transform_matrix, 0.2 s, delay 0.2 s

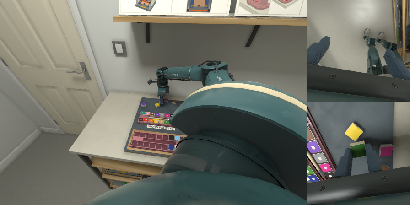R 423 -584 64, 0 0 -100, 51 -86 -1, 27. L 347 350 357, 0 0 -100, 0 -100 0, 110. Base. Head -52 41. Camera 82 -66 589, 47 -59 -66, -78 -62 0
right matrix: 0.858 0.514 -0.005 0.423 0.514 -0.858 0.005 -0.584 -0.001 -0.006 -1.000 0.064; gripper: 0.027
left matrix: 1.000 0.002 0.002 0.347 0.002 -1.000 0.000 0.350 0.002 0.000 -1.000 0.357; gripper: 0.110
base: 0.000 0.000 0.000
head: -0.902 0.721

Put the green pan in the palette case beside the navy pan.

right matrix: 0.857 0.513 -0.046 0.357 0.515 -0.857 0.024 -0.502 -0.027 -0.044 -0.999 0.063; gripper: 0.000
